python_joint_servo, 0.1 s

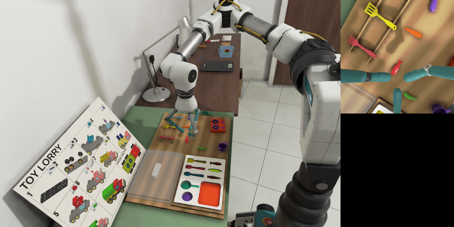R joints 119 38 -121 111 -80 67 58, 467 -103 42, 1 1 -100, -99 -16 -1, 25, tips 0 -19 168, 16 10 167, -16 9 167. Torso joints 255. Camera 255 610 699, 30 -76 -58, -95 -30 -9
arm.servo_j([2.074, 0.668, -2.120, 1.943, -1.402, 1.178, 1.005])
arm.gripper.move(0.025)
arm.move_thumb(0.000, -0.019, 0.168)
arm.move_index(0.016, 0.010, 0.167)
arm.move_middle(-0.016, 0.009, 0.167)
torso.move(0.255)

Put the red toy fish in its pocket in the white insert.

arm.servo_j([2.063, 0.660, -2.125, 1.932, -1.404, 1.177, 1.015])
arm.gripper.move(0.026)
arm.move_index(0.017, 0.010, 0.167)
